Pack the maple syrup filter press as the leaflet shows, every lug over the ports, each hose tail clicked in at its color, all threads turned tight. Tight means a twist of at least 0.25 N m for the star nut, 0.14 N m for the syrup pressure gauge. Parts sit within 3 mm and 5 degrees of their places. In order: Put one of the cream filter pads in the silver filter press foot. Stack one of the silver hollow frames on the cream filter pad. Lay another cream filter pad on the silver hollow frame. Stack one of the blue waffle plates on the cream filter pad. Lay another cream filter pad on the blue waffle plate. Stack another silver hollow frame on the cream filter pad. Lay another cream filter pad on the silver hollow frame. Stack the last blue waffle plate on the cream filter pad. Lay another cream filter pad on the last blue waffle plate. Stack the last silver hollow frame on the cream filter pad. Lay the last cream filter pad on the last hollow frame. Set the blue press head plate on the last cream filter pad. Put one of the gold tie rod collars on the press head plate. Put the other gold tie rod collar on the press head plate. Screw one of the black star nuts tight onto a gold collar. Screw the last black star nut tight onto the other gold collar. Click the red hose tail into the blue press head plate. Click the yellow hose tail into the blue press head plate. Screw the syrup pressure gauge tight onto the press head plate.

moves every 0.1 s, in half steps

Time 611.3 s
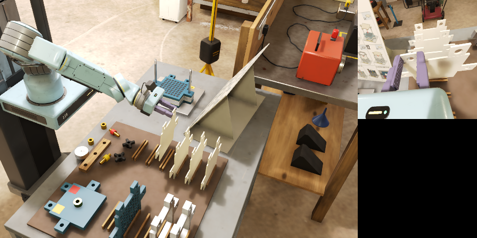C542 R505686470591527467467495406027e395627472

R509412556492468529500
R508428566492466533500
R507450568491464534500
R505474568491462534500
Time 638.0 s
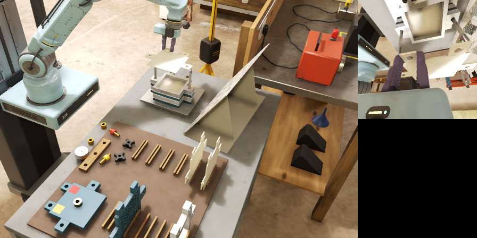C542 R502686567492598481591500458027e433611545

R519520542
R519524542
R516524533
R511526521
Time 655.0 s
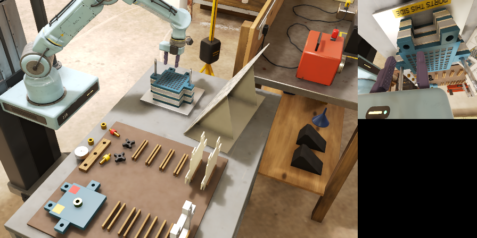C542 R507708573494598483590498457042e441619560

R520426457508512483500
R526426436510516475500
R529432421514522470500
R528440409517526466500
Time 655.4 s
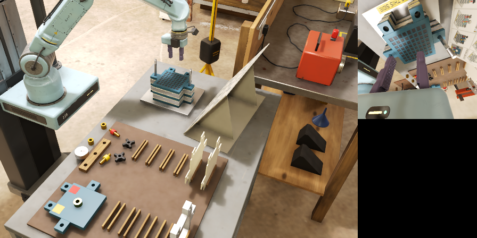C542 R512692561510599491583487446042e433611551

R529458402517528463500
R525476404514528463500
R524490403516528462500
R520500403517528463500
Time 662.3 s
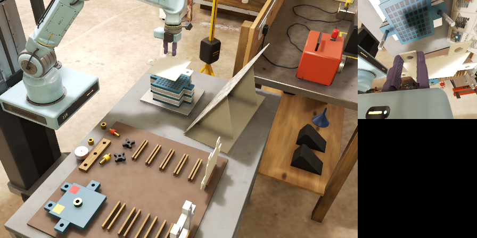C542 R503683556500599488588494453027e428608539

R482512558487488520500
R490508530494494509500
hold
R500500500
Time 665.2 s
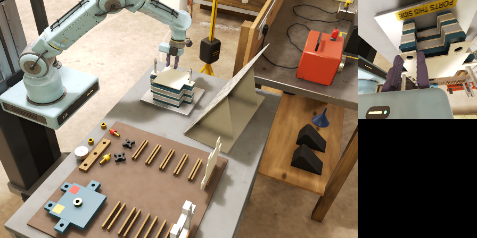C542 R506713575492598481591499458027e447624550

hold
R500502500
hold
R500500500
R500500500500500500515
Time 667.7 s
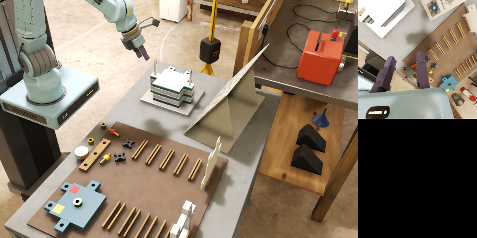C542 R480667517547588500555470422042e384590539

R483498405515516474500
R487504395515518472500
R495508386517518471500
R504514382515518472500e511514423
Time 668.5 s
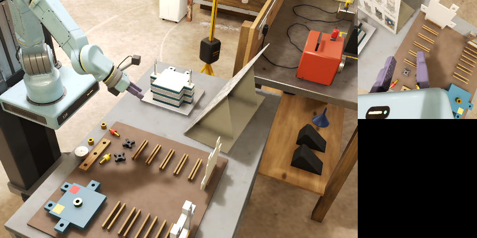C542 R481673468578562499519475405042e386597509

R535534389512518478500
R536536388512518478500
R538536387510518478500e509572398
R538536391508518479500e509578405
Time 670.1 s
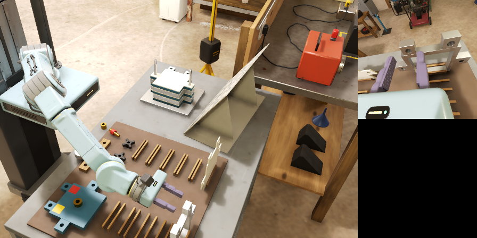C542 R509703387590521461461500408042e408660458

hold
R507500500
R524502492
R540506485
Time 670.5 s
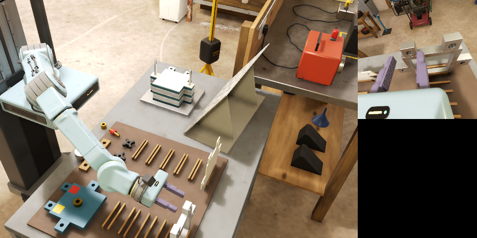C542 R511702386590521462461500408042e410662459

R540510485500502500500
R532508487
R518510491
R510514496
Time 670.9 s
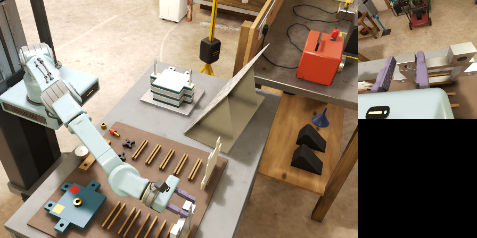C542 R518705384590521461460500408042e419671461

hold
hold
R500504500500500500460
R500504500500500500460
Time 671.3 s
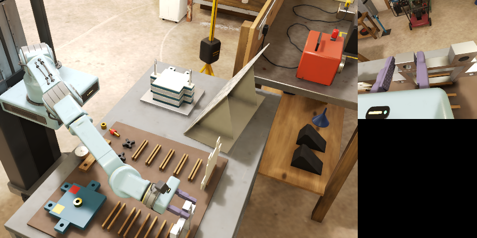C542 R518705384590520461460500408042e419672461

R500504500500500500460
hold
hold
R500504500501500502460
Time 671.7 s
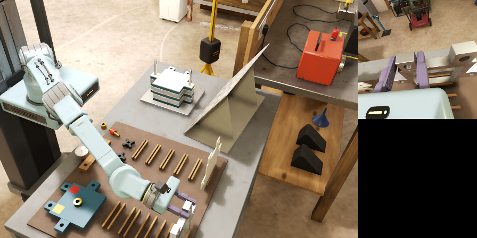C542 R518705384590520461460500408036e419672461

hold
hold
R500498500
R500474500
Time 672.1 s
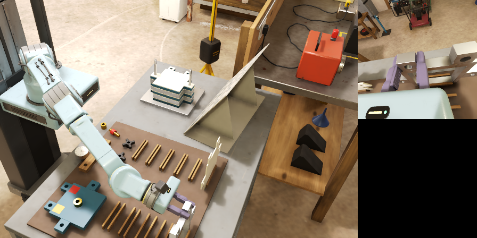C542 R519705384590521461460500408027e419672461

R500446507498498501500
R501422532499494506500
R501416558497490511500
R501414582497486514500
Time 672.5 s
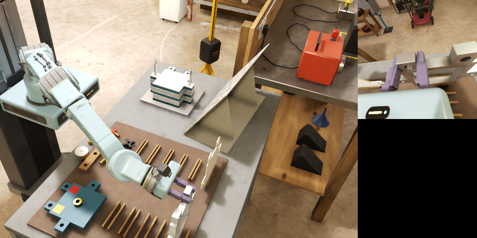C542 R519691390590524465464498407027e418656465

R501422596496482519500
R501434608495480522500
R501446615493478523500
R499460619491476527500
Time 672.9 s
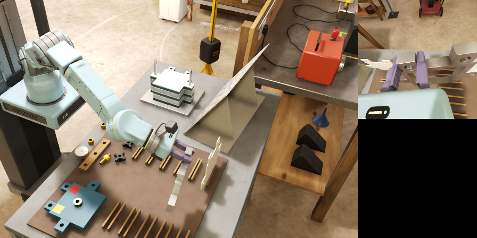C542 R519677413590537477479490403027e415633477

R496472623490474530500
R496486625490472530500
R495498624489472531500
R494506626488472533500
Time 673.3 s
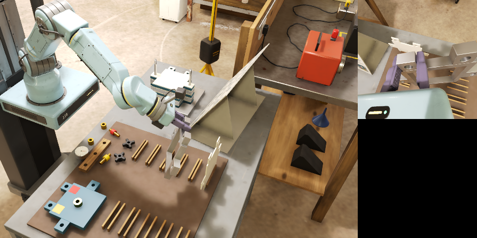C542 R518674440582556491502481402027e417617494

R493508629488472533500
R492510627488472533500
R492510627488470533500
R492510627486470535500
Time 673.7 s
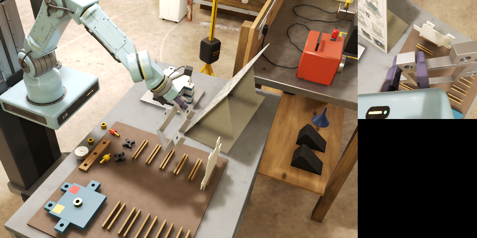C542 R516677468567574501528476407027e419609511

R491510626486472535500
R492510616487474532500
R491508607489474531500
R492508597487476529500
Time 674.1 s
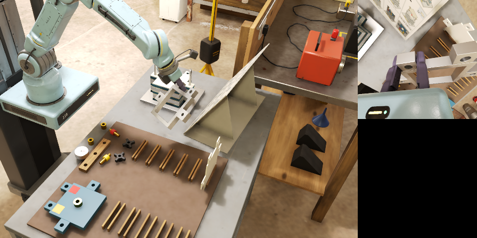C542 R514679493547588505551478417027e422606526

R492506592488478526500
R487508604486476527500
R483510617484474531500e510498557
R480510623482474532500
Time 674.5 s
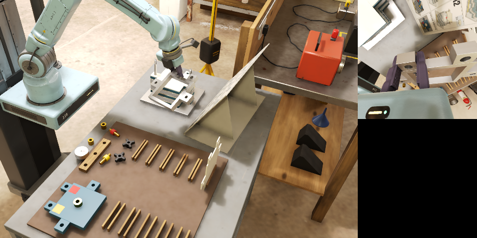C542 R511681516526596503569483430027e424605538

R479510621481474530500
R475512619482474528500
R474512617482476528500
R471510617482478528500
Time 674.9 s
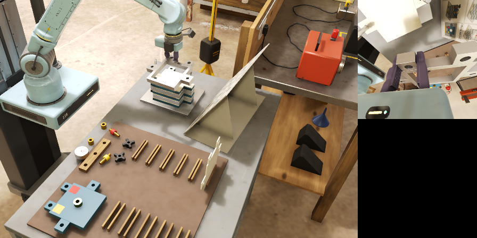C542 R505684542505600493584492446027e426606552

R473510611483478525500
R477508592484482519500
R485506563488488515500
R493502530
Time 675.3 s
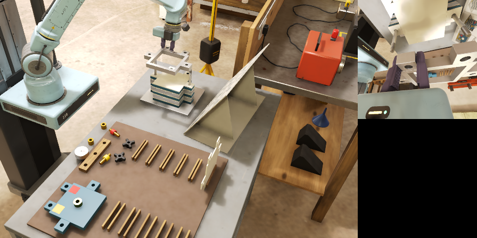C542 R500686561492598482590500457027e428608563

R498498508
R500498500498498501500
hold
R500498500497500499500
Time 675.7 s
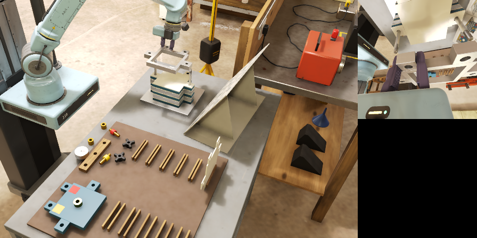C542 R500686562491598482591501459027e428609564

hold
hold
R507506519
R515514535
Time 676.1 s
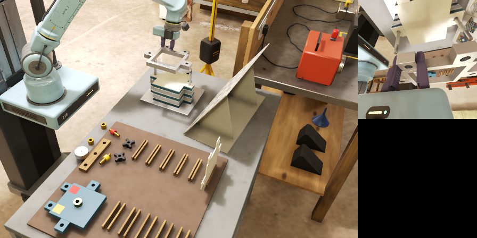C542 R501687564492598482591500458027e429609564

R521520546
R520520544500500500500
R514522534
R509522522
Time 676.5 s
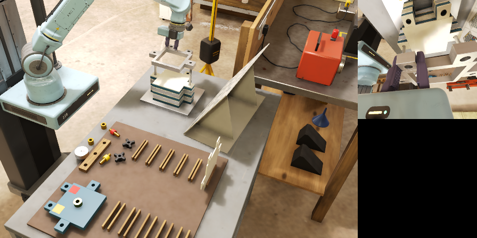C542 R505692573491598482591501458027e433614569

R505516508499500498500
R501512502
R499508498
R500508500
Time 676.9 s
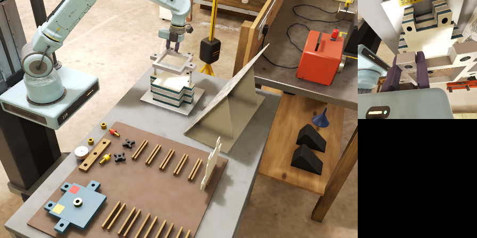C542 R505695574492598482591500458027e435615570

R500504500
hold
hold
R500506500
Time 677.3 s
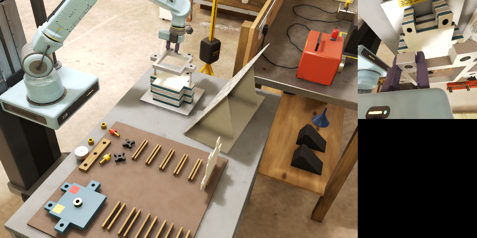C542 R505696574492598482591500458027e435616570

R500516500
R500532500500500500500
R500544500502500499500
R500552500503500498500
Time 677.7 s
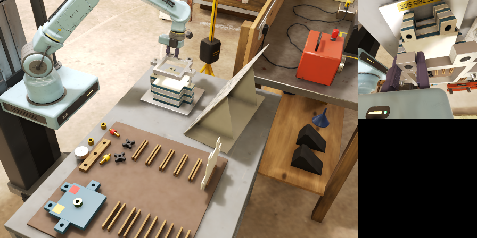C542 R505703574492598483591500458027e437618570

R498550501503500498500
R498538501
R498528501
R500512500
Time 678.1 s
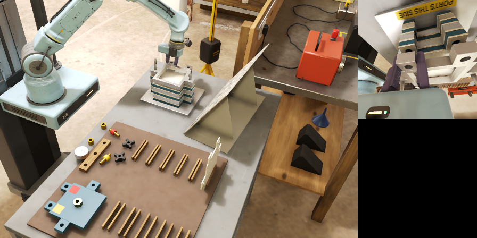C542 R505713574493599486591500458027e440620570

hold
hold
R500500500500500500514
hold
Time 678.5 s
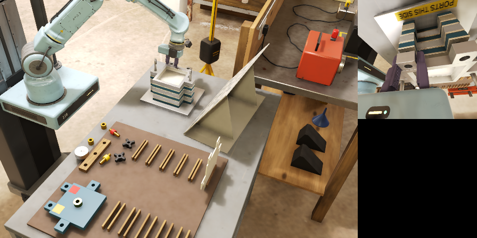C542 R505714574493599486591500458031e440620570

hold
hold
R503486501
R506462501
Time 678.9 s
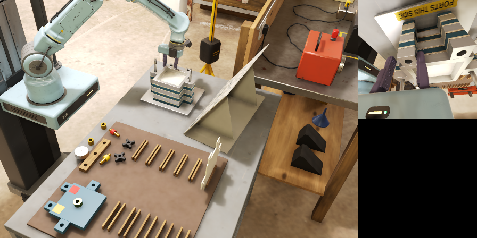C542 R506712574493599486591500458042e440620570

R503440498503502498500
R496426490506504494500
R487420475508506490500
R479416463512510485500
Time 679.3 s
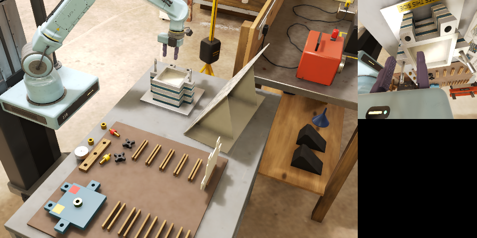C542 R505697572497599490590498456042e432613566

R476414447516514481500
R473414434518518477500
R473422423523520472500
R474436413526522470500
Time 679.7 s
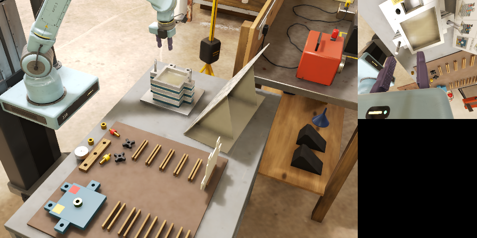C542 R499678558515599504582489444042e415599555

R477450406528526469500
R479466402528526469500
R485480401527526467500
R493490398525528468500
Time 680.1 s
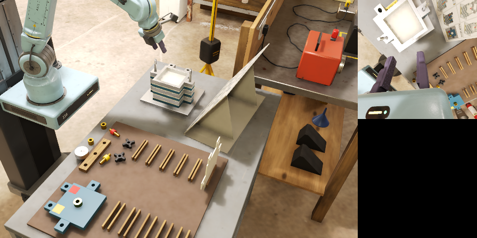C542 R495670536541589518565485426042e400593544

R503498399523530469500
R516506401521532470500
R526516399518532472500
R535522398515534472500
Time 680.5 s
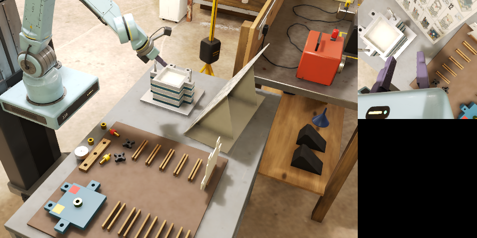C542 R498671514564574519542486411042e401594535

R542528401514534473500
R548534407511534476500e542528439
R551536412511534479500e544534438
R550536417510532478500e550538452
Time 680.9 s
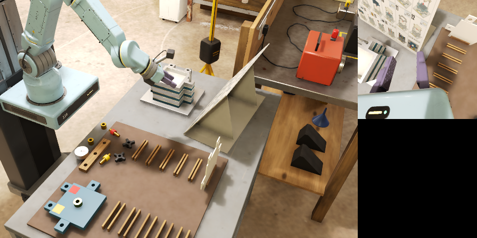C542 R508678492580560506515489402042e410600522

R549536427508528479500e564540479
R554538424507530477500e581548494
R559544416505532474500e592560500
R562550410503536470500
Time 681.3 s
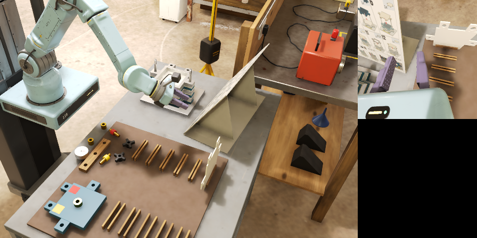C542 R519687474588546489490494401042e426611519

R564554410500536467500
R559552421497534469500
R547546435496528472500
R535532457496520479500
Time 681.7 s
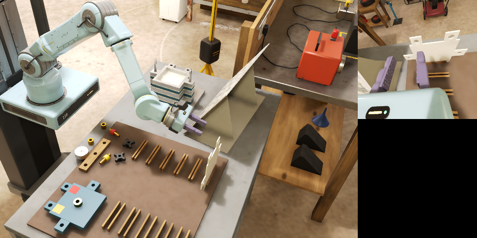C542 R531699456590526466465499406042e444629516

R519516481497510488500
hold
hold
hold
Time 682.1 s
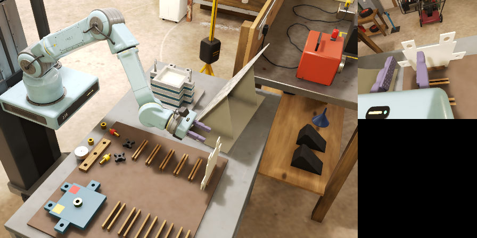C542 R533701453590520461460500408042e448634517

hold
hold
R505500504
hold
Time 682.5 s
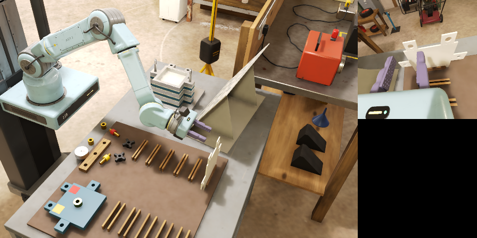C542 R533701453590520461461500408042e448634517

hold
hold
R516506495
R529512489
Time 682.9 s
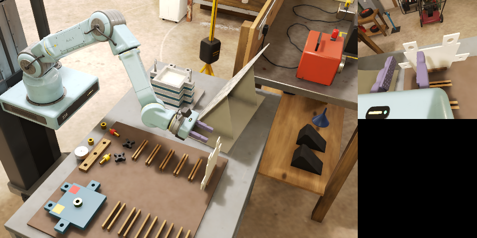C542 R536702453590520461461500408042e449635517

R531512485
R528508488
R524506490
R520506490500502500500
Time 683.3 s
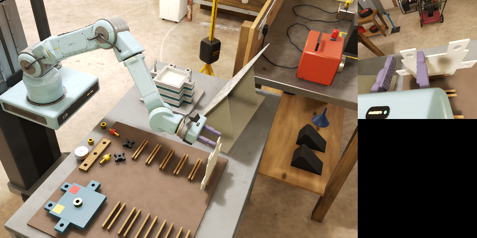C542 R542704450590520461460500408042e451640514

R510500494
hold
R500500500
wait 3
R499500498
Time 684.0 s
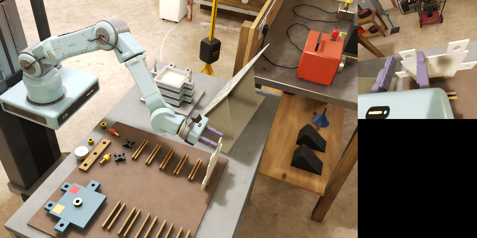C542 R543704450590520461460500408042e452642514

hold
R497500499
hold
R500500500
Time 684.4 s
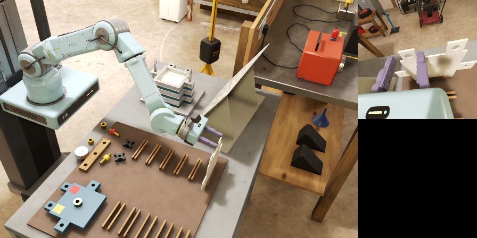C542 R542704449590520461460500408042e452641514

hold
R500500500500500500460
R500500500500500500460
R500500500500500500460
hold
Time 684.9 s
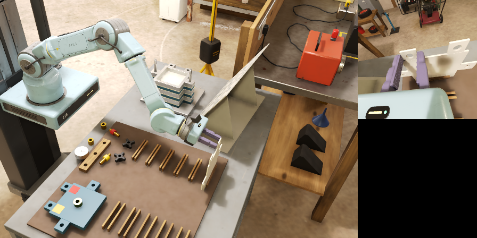C542 R542704449590520461460500408027e452641514

hold
hold
R500488500
R500464500
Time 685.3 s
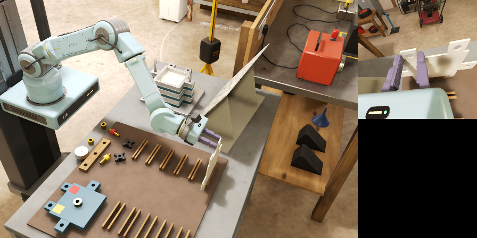C542 R543703449590520461460500408026e452641514

R497442502498496501500
R489434509496492505500
R482426523494484509500
R473414540490474514500
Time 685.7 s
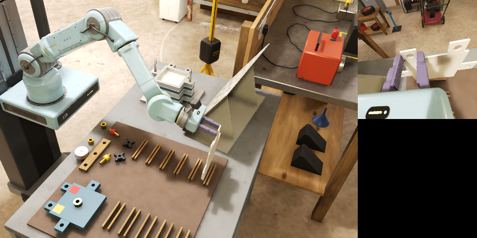C542 R540689452591522466466496406026e444630514

R466416552487468520500
R467434561487468525500
R472448565486470527500e433440499
R476468567486470527500e446454503
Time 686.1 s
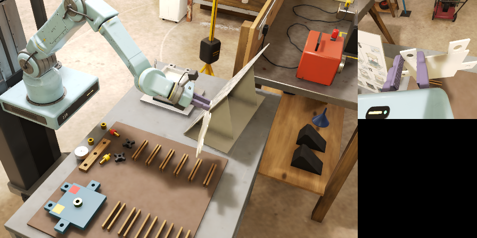C542 R533674465592536484490482402026e429615515

R477482569486472527500e468466525
R478494575487472532500e488474550
R478502582486470535500e498478560
R477508588486470535500e499482559
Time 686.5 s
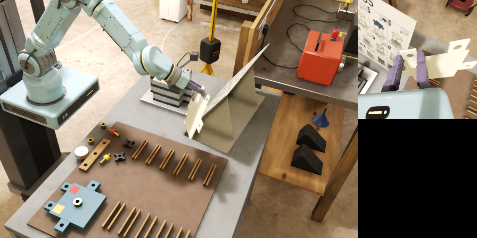C542 R528671481583555499517472406026e425608524

R476512590486470537500
R474512594484470538500
R473514597484470538500
R470516599482472539500
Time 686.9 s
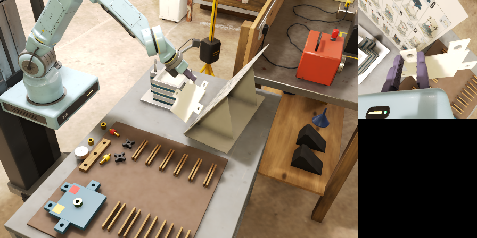C542 R522674502564576508546470416026e424605536

R469516597481474538500
R472516588483478534500
R479516572486484527500
R477518573486484527500
